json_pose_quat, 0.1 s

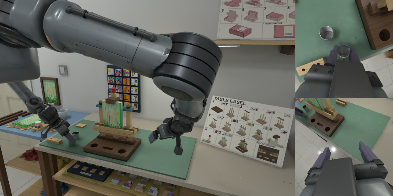R 487 -238 204, 28 68 -68, 93 -38 0, 94. L 318 302 50, 49 -4 -87, -8 -100 0, 39. Base. Camera -92 -727 605, 68 68 -29, 71 -71 0
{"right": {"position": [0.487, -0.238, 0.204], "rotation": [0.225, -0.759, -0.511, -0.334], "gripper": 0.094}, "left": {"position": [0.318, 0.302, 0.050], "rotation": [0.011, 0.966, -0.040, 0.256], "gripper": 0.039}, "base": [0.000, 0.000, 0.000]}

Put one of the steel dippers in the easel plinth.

{"left": {"position": [0.319, 0.298, 0.068], "gripper": 0.000}}
